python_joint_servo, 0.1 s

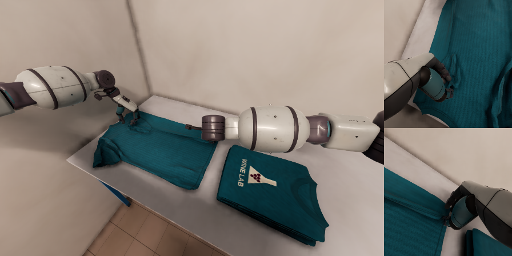R joints 112 33 -101 118 -147 92 -74, 707 -32 57, 15 -4 -99, 95 -27 15, 25, tips 22 35 153, 30 81 155, 6 81 155. L joints 119 62 -101 80 106 -68 -53, 753 480 65, -14 30 -94, -38 86 33, 26, tips 22 -35 153, 30 -81 155, 6 -81 154. Torso joints 404. Base. Head 9 43. Camera 229 12 560, 72 11 -68, 15 -99 0
right.servo_j([1.963, 0.575, -1.760, 2.051, -2.564, 1.597, -1.292])
right.gripper.move(0.025)
right.move_thumb(0.022, 0.035, 0.153)
right.move_index(0.030, 0.081, 0.155)
right.move_middle(0.006, 0.081, 0.155)
left.servo_j([2.081, 1.083, -1.756, 1.390, 1.855, -1.185, -0.917])
left.gripper.move(0.026)
left.move_thumb(0.022, -0.035, 0.153)
left.move_index(0.030, -0.081, 0.155)
left.move_middle(0.006, -0.081, 0.154)
torso.move(0.404)
base.move(0.000, 0.000, 0.000)
head.move(0.149, 0.750)

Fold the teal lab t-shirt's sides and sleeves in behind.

right.servo_j([1.972, 0.581, -1.736, 2.040, -2.492, 1.586, -1.323])
right.move_thumb(0.021, 0.035, 0.153)
left.servo_j([2.091, 1.097, -1.755, 1.401, 1.864, -1.175, -0.886])
left.move_middle(0.006, -0.082, 0.154)
head.move(0.148, 0.751)
